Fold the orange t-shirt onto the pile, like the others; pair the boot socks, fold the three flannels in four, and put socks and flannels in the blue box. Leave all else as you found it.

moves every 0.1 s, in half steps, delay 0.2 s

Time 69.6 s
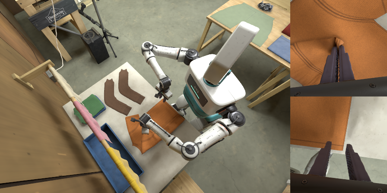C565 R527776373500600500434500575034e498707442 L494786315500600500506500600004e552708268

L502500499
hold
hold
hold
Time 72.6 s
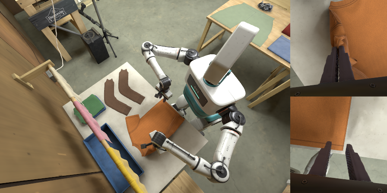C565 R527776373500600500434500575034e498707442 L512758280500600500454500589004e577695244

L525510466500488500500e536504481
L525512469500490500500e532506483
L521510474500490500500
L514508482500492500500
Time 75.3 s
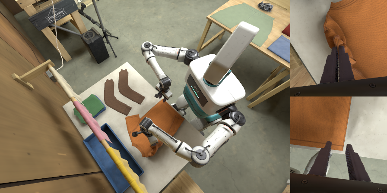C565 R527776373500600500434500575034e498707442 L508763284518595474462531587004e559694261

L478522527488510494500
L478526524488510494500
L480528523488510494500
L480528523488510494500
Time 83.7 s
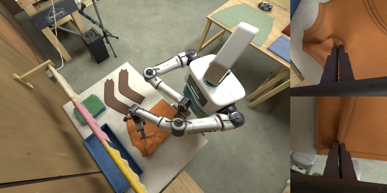C565 R557784340500600500435500576003e502713391 L491784298522583449485555582004e541710300

R500502500 L500504497535504514500
R500502500 L500504500535504514500
L500502500535504514500
R500502500500502500500 L500504500534504512500e538500427
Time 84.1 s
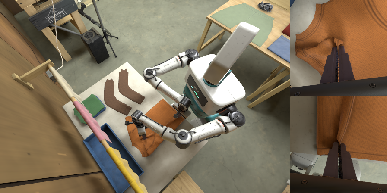C565 R556785340500600500435500576003e502713391 L491784298512594468484534593004e544706284

R500502500 L500504500531504512500
R500502500 L500502500527502510500
R500502500 L502504499520502507500
R498502501500500500510 L500504500512502503510
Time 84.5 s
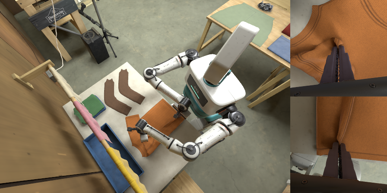C565 R556785340500600500435500576003e502713391 L491784298503599489484511598004e552706268

R497500502500500500509 L499502506506500501500
R495500506500500500517 L499500508501500502519
R495500506 L499500508500500500500
R495500506500500500515 L499500508500500500508
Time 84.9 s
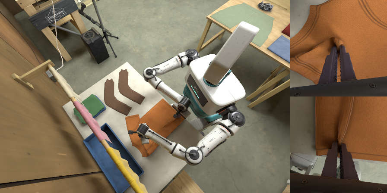C565 R556785340500600500435500576007e501713391 L491785298500600500485500599007e556708262

R495500506 L500500510
R495500506500500500524 L498500511500500500509
R495500506 L497500510
R495500506 L499500508
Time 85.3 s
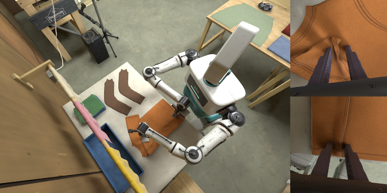C565 R555785341500600500435500576029e501713393 L491785300500600500485500599031e555708263

R495500504
hold
hold
hold
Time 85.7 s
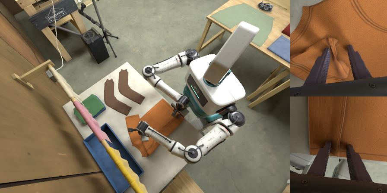C565 R554785343500600500435500576037e500713395 L490785302500600500485500599040e555708264

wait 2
R500494500 L500494500
R500486500 L498486501
R500476503 L497476502
R498470504e500492503 L496470505e498478504
R495474506501500502500e496484505 L496474508498498501500
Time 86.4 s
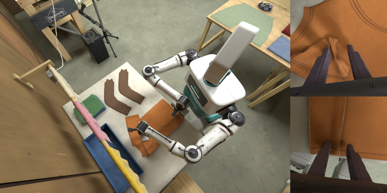C565 R554783343500600500435500576037e500712395 L490783302500600500485500599040e555707264

R493486510501498502497 L493484510498498504497
R483492518 L484494519499496508500
R476494525 L473496530498496511496
R469496535502502499495 L464496542498496511500
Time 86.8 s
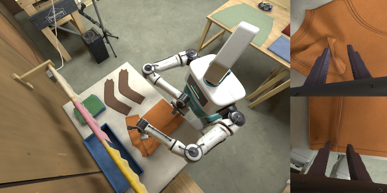C565 R552779344499600500434500575037e499709396 L489778304497600499484501599040e554704265

R464498542 L457496547498494511500
R457498547500500500500 L452498553498494511500
R455498551500498500497 L449498558498494511497e471496559
R455498551500500500500 L449498558498496511500
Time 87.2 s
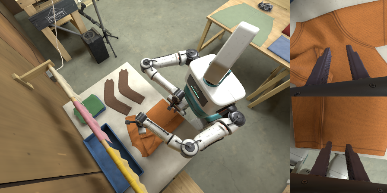C565 R546778351500600500435500576032e496709407 L482777312490599497480501598036e550704271

R457498549 L449498555497496512500
R460500547 L454500552497494512500
R464500542 L460500547498494511497
R469502535 L467500537497496510500
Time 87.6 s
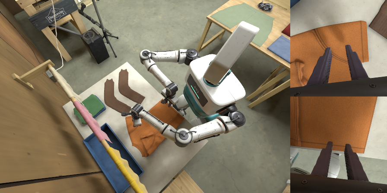C565 R537777362500600500435500576029e495708425 L471777324482598495476500597033e544704285

R476504528501500502497 L473504530499498508500
R481514524 L478514524
R483524520 L482524519
R486528515 L486528515
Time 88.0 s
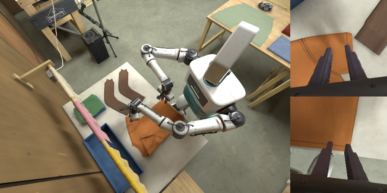C565 R529778371499600500435500576029e497708438 L463778334476597493473500596030e541705296

R488528511 L490528513
R493522508 L493520508
R495514504 L496512505
L498506501
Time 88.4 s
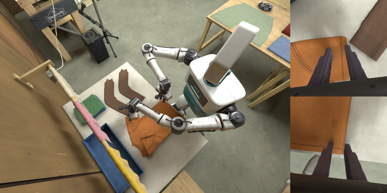C565 R527784374500600500435499576026e498711443 L460784337476597493473500596030e540709303

L500502500
hold
hold
L500500500
R500504500 L500502500
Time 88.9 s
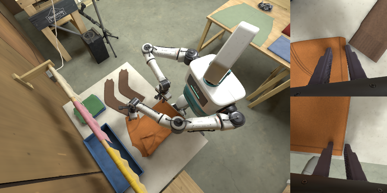C565 R526785374499600500435499576026e499712444 L460785337475597493473500596030e540711304

R500506500 L499504498
R500506500
R500504500 L500502500
R500504500 L501502502
R500504500 L498504501
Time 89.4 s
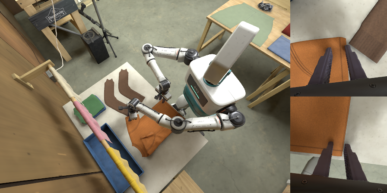C565 R526786374499600500435499576026e499713444 L459785337475597493473500596030e540711304

R500506500
R500506500 L500502500
L500502500
hold
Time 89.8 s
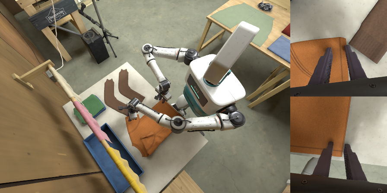C565 R526787374499600500435500576025e499713444 L459786337475597493473500596030e540711304

L500502500
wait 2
R501506502502500499496 L499502498500500500495
R502506499 L499504496
R503504498500500500492 L501504494500498500490
R503504498 L501504494
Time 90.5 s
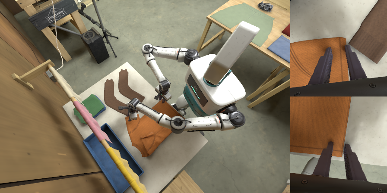C565 R526787374500600500435500576025e499713444 L459786337475597493473500596030e540711304

R503506498500500500490 L501506494499500498490
R502506499502500499495 L501506494499502498495
R503506498502500499494 L501506494500500500490
L502506493
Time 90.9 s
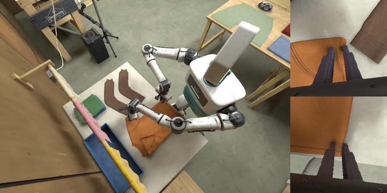C565 R527787373500600500435500576015e499713443 L459786336475597493473500596020e540711303

R502506499501500502497 L501506492499500498490
R503506498 L501506492499500498492
R503506498 L501506494500500500495
R505506496 L501506492500500500495
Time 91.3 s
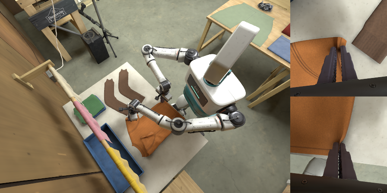C565 R527787373499600500435500576003e498713442 L460786335475597493473500596010e541711302

hold
R502504499
hold
hold
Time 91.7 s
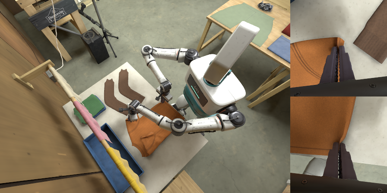C565 R528787372499600500435499576003e498713441 L460786334475597493473499596005e541711301

R502506499 L500506497499500498490
hold
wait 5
R502502499 L502502496501498502500
R503500498502500499500 L505494494
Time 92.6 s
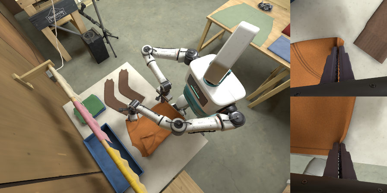C565 R528787372499600500435499576003e498714441 L460786334475597493473500596004e541711301

R505494494504500502500 L510482487507496502500
R507486492506500505500 L514468485511494504500
R507482492506500505500 L516462481512492506500
R507482492506500505500 L516462481512492506500
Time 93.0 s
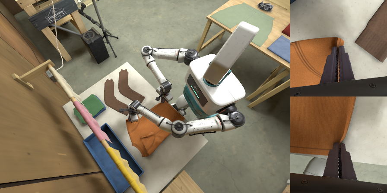C565 R528786372499600502435498576003e497713438 L461785333474596495471497596004e541710296

R507484492506500505500 L518464481512492506500
R507484490508500507500 L519464478514492505500
R508484491508500507500 L519462478515490506500
R508484491508500507500 L520464477515490506500
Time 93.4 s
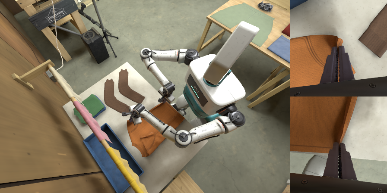C565 R530782370494600507435491575003e496711431 L465776329469595502466487593004e545707282

R509484488508500507500 L522466476515490506500
R509484488510500507500 L524466475518490507500e539490439
R509486488510500507500e505478449 L525470474519490508500e541490442
R512488489509500508500e505474446 L525474474516490508500
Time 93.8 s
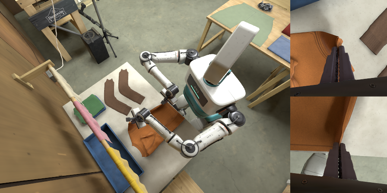C565 R532779368489599512436484575003e495708421 L469768324463593509460475588004e551705269

R510490490509500508500e506480451 L524478475516490508500
R510490490508500507500 L522480473516488508500
R510492490509500506500 L522486473518488507500
R509494488510500507500 L524488475518490507500
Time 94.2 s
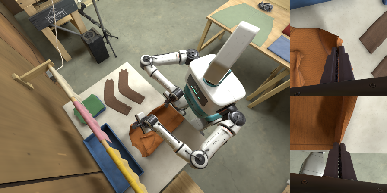C565 R534776366483597520437474573003e496703409 L474762318456588518456461581004e561704257

R509498488509500508500 L524494475516490508500
R510498490509500508500 L524500475516490508500
R510498490508500507500 L524502475517490510500
R510500487508500507500 L524506472517490510500
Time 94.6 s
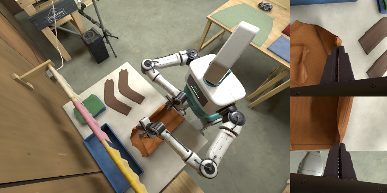C565 R536775363478594526439466571003e499702399 L480759312449582525452449571004e571707247

R509504488509500508500 L522512473516488508500
R510506490509500508500 L524516475518488507500
R510506490510500507500 L524518475518490507500
R512506489509500506500 L522522473517490510500
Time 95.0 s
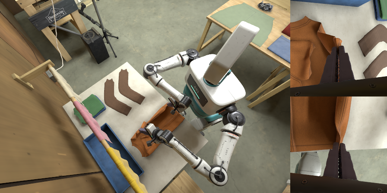C565 R538775361472591532441458569003e502702389 L485761306441575530450437560004e584711240

R510508487508500507500 L522526473517490510500
R509510488509500508500 L524530475516490508500
R510512490508498507500 L522530476515490506500
R508512491506498505500 L520532477515490506500
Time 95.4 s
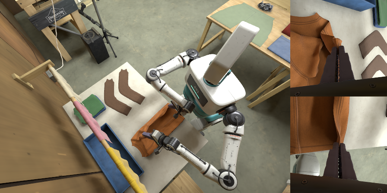C565 R540776358468586538444450566003e507703381 L490765301434567534451427547004e597717235

R508512491506500505500 L519532478513490508500
R508512491508500507500 L520532480513492508500
R508512491506500505500 L518532481512492506500
R507514492505500506500 L516532481511492504500
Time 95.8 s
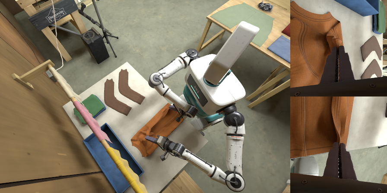C565 R542778356464583543446444562003e511705374 L494771296429560536451421536004e607721234

R505512494504500505500 L512530483509494506500
R505510494505500504500e510526490 L512524486508494504500
R502508496e505532496 L508518491507496502500
R502506499501500502500e505520496 L504512495504498502500
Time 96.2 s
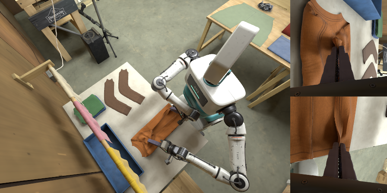C565 R544781355460579547449438559003e516707369 L498779292423553537454415526004e615724234

Re503508498
hold
L500500500
hold
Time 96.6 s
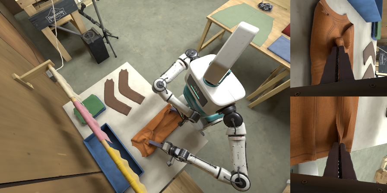C565 R544783354459577549450436558003e516712368 L500782290422550537455413522004e617725234

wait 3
R502500496498500497500 L503500498
R502500493492500493500e490484510 L506500495
R504500492487500490500e485466514 L510498493
R504500492483500488505e478460521 L510498490500500500510
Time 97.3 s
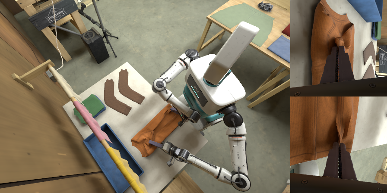C565 R544783354459578548449437559003e516712368 L500782290422550537455414522004e617725234

R504498495486500488500e484464519 L505498494500500500504
R499498498492500493510 L502496499500500500511
R497500502498500497500e493478510 L498498501
R495498504e498476504 L497496502e498498497
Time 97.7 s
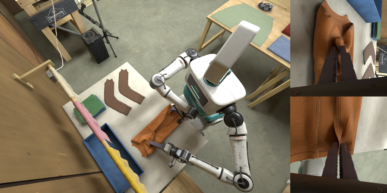C565 R545782352467586539444449565013e513704372 L501781289422550537455414522014e619723234

R498496504 L498496501
hold
hold
R499500498499500498500 L500500500
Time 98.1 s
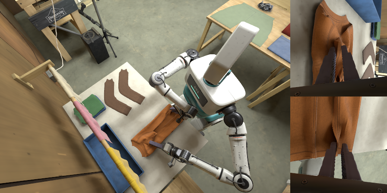C565 R545782353467586538443450565013e512700373 L501780289422550537455414522015e618722233

R500500497495500496500 L503500500
R504500495491500494500 L506500498
R507502492488500491500 L511500494
R510502490490500490500 L514500492
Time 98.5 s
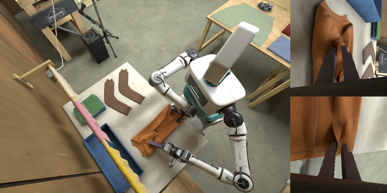C565 R545782353468587537443452566013e511700374 L501780289422550537455414522015e618722233

R512504486490500490500 L517500492
R514504482488500491500 L520502490
R516502481488500491500 L524502489
R516502481489500488500 L524502489
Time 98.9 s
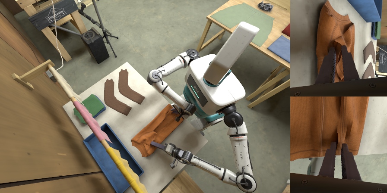C565 R547783350475593528439462570013e509700378 L505780287422550537455414522015e621721233

R514504482489500488500 L524502489
R514502482488500491503 L522502489500500500504
R511500484488500491500 L520498490499500498500
R510494487487500490509 L518494491497500492512
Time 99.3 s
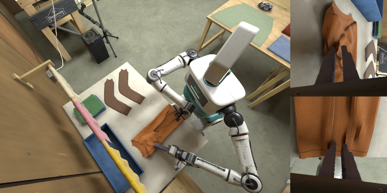C565 R550783346483596520437473573013e507702380 L510781285422550537455414522015e626718233

R506478488487500490500 L514480495494500485500
R503464488487500490500 L514468495491500482503
R503464490490500490500 L510466497492500483500
R502472493494500492500 L509472498495500486500
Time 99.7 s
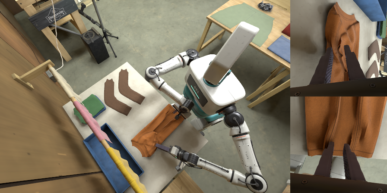C565 R552780343490599511435485575022e504702385 L514778283426557535448418524030e629714233

R500484497498500497500 L503484498497500492500
R499494498500500500503
R500500500
hold
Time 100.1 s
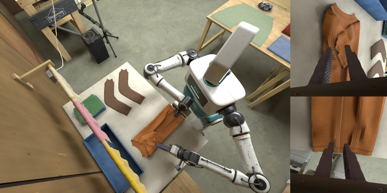C565 R552775342494600507435491575022e502700389 L515773282431564532442424527030e630712233

hold
hold
hold
hold
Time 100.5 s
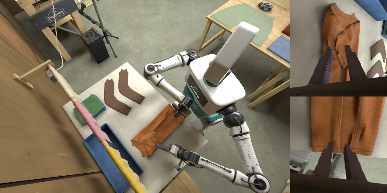C565 R552775342494600507435491575025e503700389 L515773282431564533442423527030e630712233

B498500505
B492500519
B485500537
L504498499 B480499550
R502500499 B479499553
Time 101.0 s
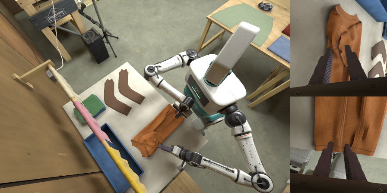C565 R554775341494600507433491574025e503700387 L518773281430564531441424526030e634712234

B481499546
B487500531
B495500513
hold
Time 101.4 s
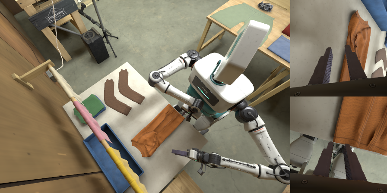C565 R568775337493600506422491562025e510700375 L543773272426564519438423516030e662712243

L496502501
hold
hold
hold
